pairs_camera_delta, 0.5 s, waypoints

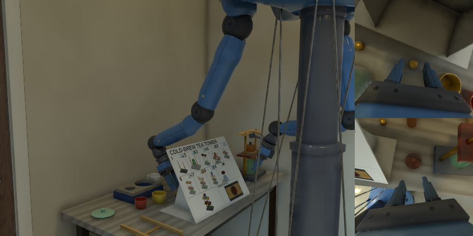R 390 241 1578, -34 86 39, 36 -26 89, 44. L -5 317 1485, 45 88 -14, -47 10 -87, 50. Base. Camera 531, 0 -99 -11

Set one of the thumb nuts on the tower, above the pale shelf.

R: position x=+0 y=+0 z=+0 | L: position x=+8 y=+30 z=-1 rotation rx=+0.1 ry=+0.0 rz=+0.1 | base forward=+0 left=+0 turn_left=+0.0
